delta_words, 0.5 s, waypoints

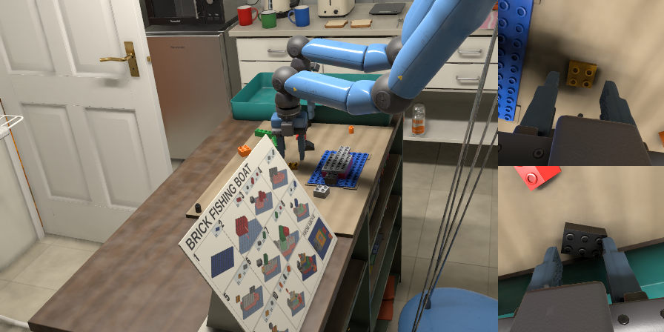R 95 742 1744, 0 100 0, -90 0 44, 46. L 40 744 1463, 0 100 0, -98 0 21, 46. Base. Camera 1657, -5 46 88, 99 11 0

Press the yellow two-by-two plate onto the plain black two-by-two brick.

R left 4 down 3 near 2 cw 15 open 16 L left 1 down 22 near 2 tipaway 0 B500500500
